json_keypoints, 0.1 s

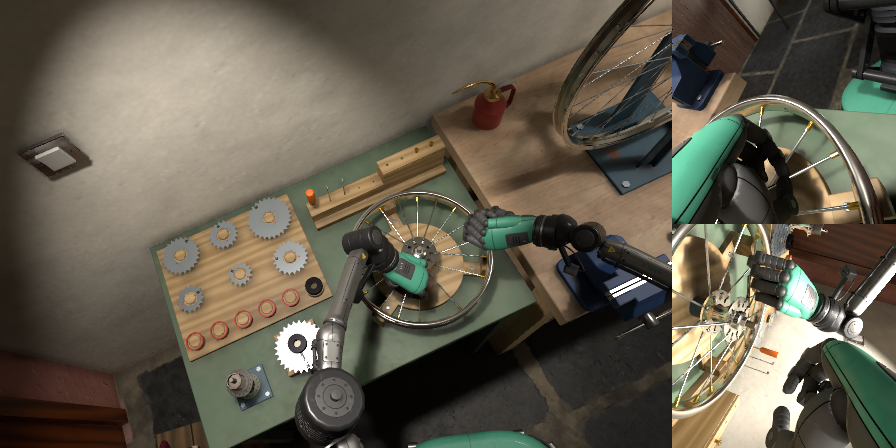R 644 -2 215, 83 32 -46, -38 93 -3, 6, tips 18 32 106, 18 62 108, 6 44 74, -10 40 66, -21 39 59. L 538 155 81, -1 3 -100, 45 89 3, 0, tips 18 -39 106, 20 -52 108, 6 -44 64, -10 -42 58, -22 -41 52. Base. Camera 245 224 1181, 40 6 -91, -11 -99 -11
{"right": {"points": [545.1, -40.8, 270.7, 649.1, -14.3, 215.5, 639.3, 9.9, 214.7], "thumb": [17.7, 32.0, 105.9], "index": [17.8, 62.0, 108.1], "middle": [5.8, 44.0, 73.6], "ring": [-9.6, 40.1, 66.2], "little": [-21.3, 39.2, 59.2]}, "left": {"points": [538.7, 151.0, 200.5, 542.5, 164.0, 80.8, 533.5, 146.1, 80.3], "thumb": [17.7, -38.6, 106.5], "index": [19.6, -51.7, 108.2], "middle": [6.5, -44.4, 64.1], "ring": [-10.4, -41.7, 57.6], "little": [-21.8, -41.4, 51.8]}, "base": [0.0, 0.0, 0.000]}

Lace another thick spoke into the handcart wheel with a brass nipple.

{"right": {"points": [558.7, -35.3, 268.5, 661.0, -11.2, 209.1, 652.0, 13.3, 209.2], "thumb": [17.7, 32.5, 105.8], "index": [17.7, 61.6, 108.0], "middle": [5.7, 44.1, 73.9], "ring": [-9.7, 40.2, 65.6], "little": [-21.1, 39.2, 59.2]}, "left": {"points": [538.3, 150.7, 200.6, 542.1, 163.9, 80.9, 533.2, 146.0, 80.3], "thumb": [17.7, -36.6, 106.5], "index": [19.6, -53.7, 108.2], "middle": [6.5, -44.4, 64.0], "ring": [-10.5, -41.9, 57.6], "little": [-21.5, -41.5, 51.6]}, "base": [0.2, 0.1, 0.000]}
